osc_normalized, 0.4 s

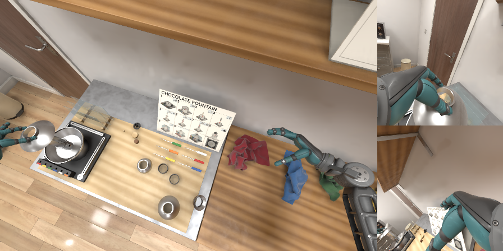R 357 -308 424, -1 94 -34, 100 1 1, 96, tips 15 -12 123, 21 106 124, 4 106 125, -13 107 122. L 433 684 343, 57 -43 -70, -60 -80 0, 89, tips 20 -13 128, 23 -81 129, 4 -153 102, -17 -139 103. Base. Head 0 68. Camera 217 0 985, 37 0 -93, 0 -100 0

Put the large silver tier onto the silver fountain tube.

[0.000, 0.000, 0.000, 0.000, 0.000, 0.000, -1.00, 0.000, 0.000, 0.000, 0.000, 0.000, 0.000, 0.000, 0.000, 0.000, 0.000, 0.000, 0.000, 0.013, 0.025, -0.155, 0.000, 0.000, 0.029, -0.55, 0.000, 0.000, 0.000, 0.000, 0.000, 0.000, 0.000, 0.000, 0.000, 0.000, 0.000, 0.000, 0.000, 0.000, 0.000, 0.000, 0.000]
